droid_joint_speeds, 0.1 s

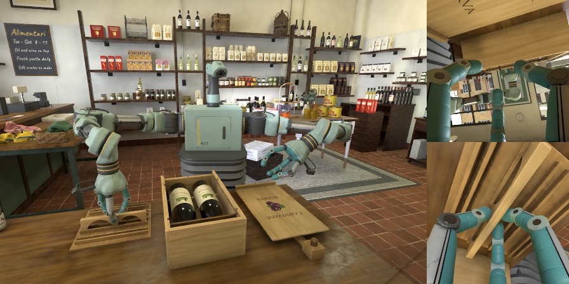R joints 104 51 -106 95 -113 102 -3, 516 -313 869, 0 0 -100, -97 -25 0, 15, tips 0 -19 147, 11 7 147, -13 8 147. L joints 77 76 -67 122 -71 66 46, 405 201 973, 14 -81 -57, 91 32 -24, 50, tips 0 33 146, 29 -16 147, -28 -16 147. Torso joints 250. Base. Camera 1143 0 1282, -96 0 -27, 0 100 0

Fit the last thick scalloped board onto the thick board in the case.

[0.00, 0.00, 0.00, 0.00, 0.00, 0.00, 0.00, 0.98, 0.000, 0.046, -0.021, -0.043, -0.027, -0.031, 0.100, -0.049, -0.037, 0.00, 0.00, 0.00, 0.00, 0.00, 0.00, 0.00, 0.65, 0.000, 0.000, 0.000, 0.000, 0.000, 0.000, 0.000, 0.000, 0.000, 0.000, 0.000, 0.000, 0.00]
